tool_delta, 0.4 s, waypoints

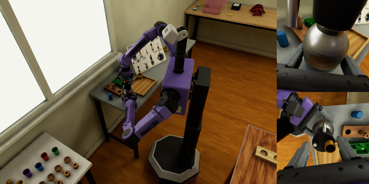R -138 1009 1217, 0 100 0, -90 0 44, 71. L -139 1154 1214, -16 36 92, 99 0 17, 89. Base. Camera 1253, -3 68 73, 100 5 0

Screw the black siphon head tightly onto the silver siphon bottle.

R500500497500500394500 L501500499500500500492 B500500500
